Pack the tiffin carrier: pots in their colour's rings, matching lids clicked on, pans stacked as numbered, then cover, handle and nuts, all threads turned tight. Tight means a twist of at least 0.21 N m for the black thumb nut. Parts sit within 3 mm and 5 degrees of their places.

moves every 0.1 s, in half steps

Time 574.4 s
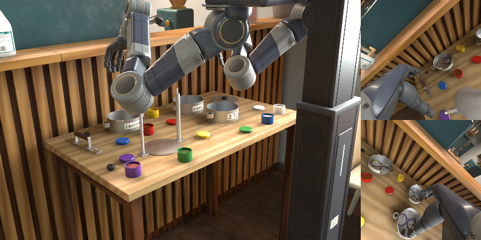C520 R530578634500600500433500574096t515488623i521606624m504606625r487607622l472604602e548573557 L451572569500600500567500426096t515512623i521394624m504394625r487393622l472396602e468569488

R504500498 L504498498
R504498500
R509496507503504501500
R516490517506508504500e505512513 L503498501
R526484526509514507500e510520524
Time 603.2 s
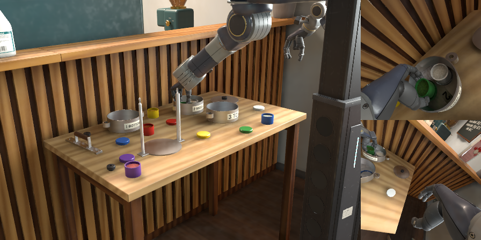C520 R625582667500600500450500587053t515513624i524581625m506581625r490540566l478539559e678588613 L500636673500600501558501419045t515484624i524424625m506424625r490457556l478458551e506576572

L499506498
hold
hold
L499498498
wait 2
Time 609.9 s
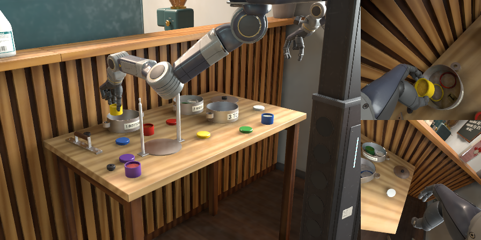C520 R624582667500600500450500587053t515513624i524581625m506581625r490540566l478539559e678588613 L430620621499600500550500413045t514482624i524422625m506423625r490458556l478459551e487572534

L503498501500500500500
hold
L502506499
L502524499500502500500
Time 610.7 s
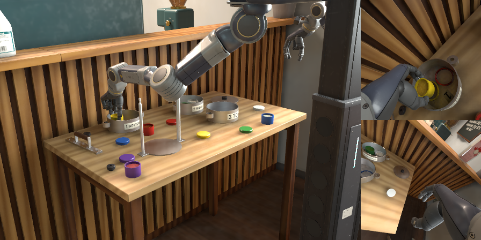C520 R624582667500600500450500587053t515513624i524581625m506581625r490540566l478539559e678588613 L430632622500600500549500413045t514482624i524422625m506423625r490458556l478459551e490576537

L504524498
L503518497
L501512497
hold
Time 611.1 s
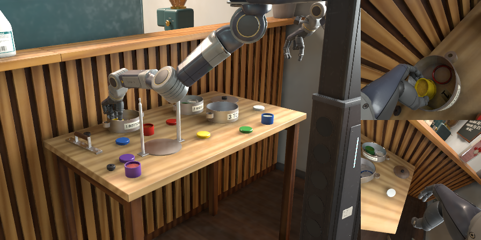C520 R624582667500600500450500587053t515513624i524581625m506581625r490540566l478539559e678588613 L431636622499600500549500413045t514482624i524422625m506423625r490458556l478459551e491577538

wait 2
Lt501491499i499505500m500504500
Lt500499500i500500501m500501500
Lt500501500i500499500m500499500
Lt500503500i500498500m500497500
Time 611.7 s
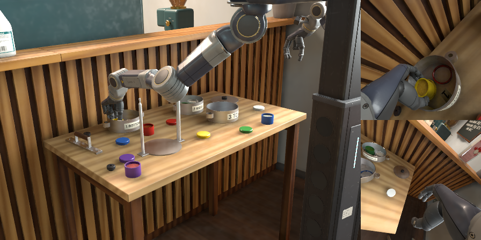C520 R624582667500600500450500587053t515513624i524581625m506581625r490540566l478539559e678588613 L430637622499600500549500413048t514484624i524421626m506421625r490458556l478459551e491577538

Li500497500
Li500498500
Lt500502500i500500499m500501500r500501502l500501501
Lm500501500
L502486499t500502500i500501500r500500501
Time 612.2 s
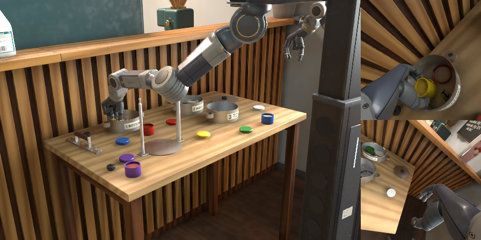C520 R624582667500600500450500587053t515513624i524581625m506581625r490540566l478539559e678588613 L431637622500600500549500413051t514486624i524419625m506420625r490459557l478459551e491577538

L502468499t500502500
L507448495r500500501l500500501e489486483
L518436491m500499500r500502503l501502502e491488471
L545440477t501500500r500501506l501501505e503506455
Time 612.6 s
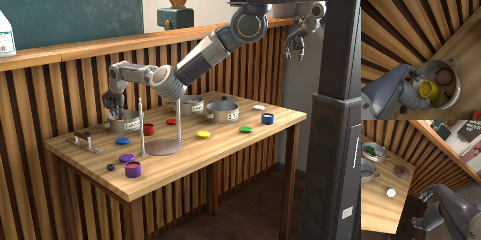C520 R624582667500600500450500587053t515513624i524581625m506581625r490540566l478539559e678588613 L432627621499600500549500413052t514488624i524420625m506420625r491459559l478460553e489575534

L584460462501502497500e526532436
L609478449501504497500l500500503e547548429
L616490446500504500500r500500502l500500502e560552435
L600496455500504500500r500500502l500500502
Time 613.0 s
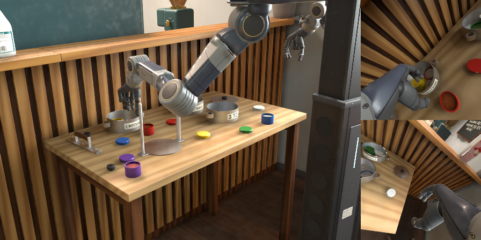C520 R624582667500600500450500587053t515513624i524581625m506581625r490540566l478539559e678588613 L453621611499600501548501412053t515488624i524420625m506419625r491460564l479461557e499584519

L571500469
L541502483r499500502l500500502
L517502493
hold
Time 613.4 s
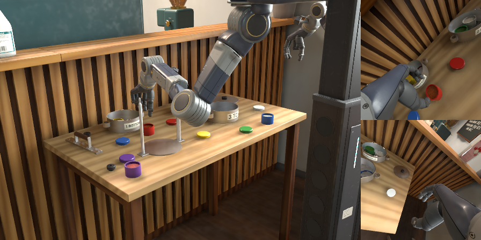C520 R624582667500600500450500587053t515513624i524581625m506581625r490540566l478539559e678588613 L463621607499600501547501412053t515488624i524420625m506419625r490460566l478461560e506589514

hold
hold
L501520497t500506500i500493500m500493500
L501542497499502498500
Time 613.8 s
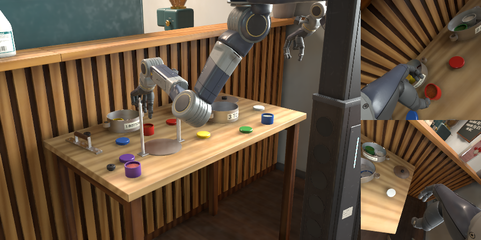C520 R624582667500600500450500587053t515513624i524581625m506581625r490540566l478539559e678588613 L463625607500600500547500411059t515490624i524416625m506416625r490460566l478461560e507590514

L501558497
L499562498
L501550497e513508501
L503532497
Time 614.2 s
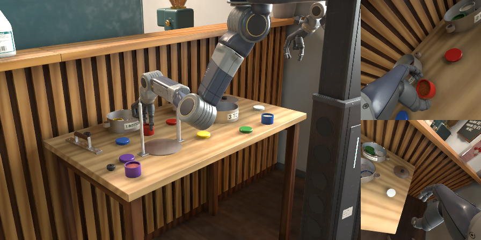C520 R624582667500600500450500587053t515513624i524581625m506581625r490540566l478539559e678588613 L463636607501600500546499411065t515493624i524413625m506412625r490460566l478461560e510592515

L501514497
hold
hold
Lt500495500i500504500m500504500
Lt500487500i500512500m500512500
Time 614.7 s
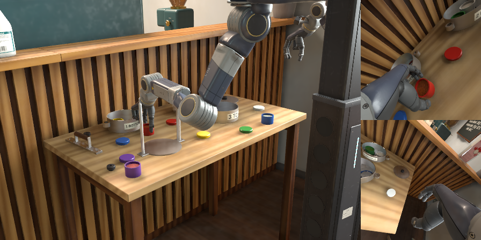C520 R624582667500600500450500587053t515513624i524581625m506581625r490540566l478539559e678588613 L463637607501600500546500411064t515492624i524414625m506413625r490460566l478461560e511593515

Li500512500m500512500
Lt500499500i500501500m501500500
Lt501495499i499501499m500500499r500500498l501500499
Lt501487498i499504499m500503499r500500497l501500497
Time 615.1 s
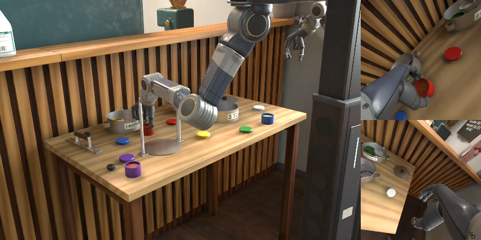C520 R624582667500600500450500587053t515513624i524581625m506581625r490540566l478539559e678588613 L463637607501600500546500411048t515484624i524421625m506420625r490460565l479461559e511593515

L502496499t501482497i499509499m500508498
L500480500t501485498r500500497l501500497
L498458501t501484497i499511499m500509498r500500497
L490426513l501500498
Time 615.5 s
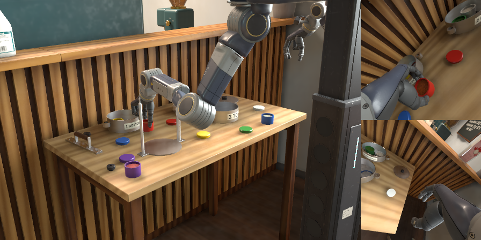C520 R624582667500600500450500587053t515513624i524581625m506581625r490540566l478539559e678588613 L463631607501600500546500411045t515482624i524422625m506422625r490460562l479461556e510592515

L479408528500496500500r500500497l500500498
L460426551498476501500m500508499l500500498e432456549
L445458572498456501500e438458575
L436486587500448500500r500499497l500499498e452460595
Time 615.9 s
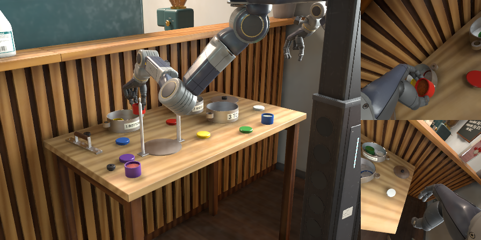C520 R624582667500600500450500587053t515513624i524581625m506581625r490540566l478539559e678588613 L453618620501600499564499424045t515482624i524422625m506422625r490460559l479461554e496583525

L434506587503450501500e467462604
L450512568501462502500
L469508541501476502500r500499499l500499499
L485504517
